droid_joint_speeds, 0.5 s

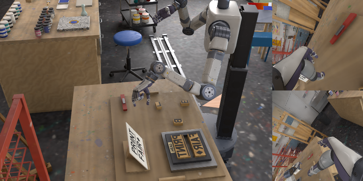R joints 31 34 -9 143 -120 78 -66, 436 -72 360, 10 98 -14, 93 -15 -35, 96, tips 15 -12 123, 21 106 124, 4 106 125, -13 107 122, -28 104 102. L joints 9 39 18 106 11 -88 -3, 482 576 106, -13 42 -90, -95 -31 0, 38, tips 16 -10 124, 15 -83 125, 7 -43 74, -10 -40 66, -22 -39 59. Torso joints 719. Base. Camera 292 1808 1092, 14 -80 -58, -99 -16 -2

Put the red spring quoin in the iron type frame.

[0.00, 0.00, 0.00, 0.00, 0.00, 0.00, 0.00, 0.00, 0.000, 0.000, 0.000, 0.000, 0.000, 0.000, 0.000, 0.000, 0.000, 0.000, 0.000, 0.000, 0.000, 0.000, 0.000, 0.54, -0.30, -0.62, -0.40, -0.45, 0.03, 0.28, 0.60, 0.000, 0.000, 0.000, 0.000, 0.000, 0.000, 0.000, 0.000, 0.000, 0.000, 0.000, 0.000, 0.000, 0.000, 0.000, 0.000, 0.000, 0.000, 0.000]
